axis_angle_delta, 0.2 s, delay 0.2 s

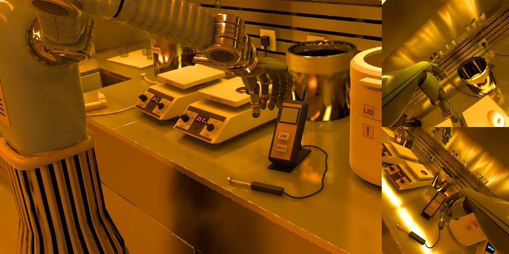R 318 -488 210, -1 1 -100, 94 34 0, 34, tips 16 64 127, 25 113 127, 6 115 127, -11 118 122, -27 121 106. L 586 -117 373, 0 0 -100, -100 0 0, 108, tips 16 -23 126, 25 -155 127, 6 -155 127, -11 -156 122, -28 -156 103. Camera -377 -1237 589, 52 77 -37, 80 -59 -11

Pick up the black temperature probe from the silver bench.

right position: 0.1 0.0 -2.8; rotation: -0.51 -0.81 0.29 0.1; gripper: 3.9; thumb: 0.0 -0.3 0.0; index: 0.1 0.4 0.1; middle: 0.0 0.2 0.1; ring: 0.0 0.0 0.0; little: 0.0 0.0 0.0
left position: -0.1 0.0 0.1
